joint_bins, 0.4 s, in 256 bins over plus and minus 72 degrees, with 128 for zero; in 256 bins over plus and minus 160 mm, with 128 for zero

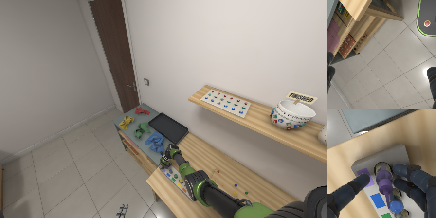R joints -15 25 39 37 -78 63, 520 -38 840, 2 -4 -100, 49 -87 4, 32, tips 0 -25 145, 12 24 147, -12 24 146. L joints -6 -56 137 0 -92 1, 167 212 1011, 48 -5 -88, -87 8 -48, 126, tips 0 75 145, 12 -74 147, -12 -74 147. Torso joints 829. Base. Camera 117 -2 1845, 76 -3 -65, -4 -100 0

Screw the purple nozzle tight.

128 130 124 126 126 122 35 128 131 128 128 124 128 128 125 128 128 128 128 128 128 128 255 128 128 128 128 128 128 128 128 128 128 128 128 128
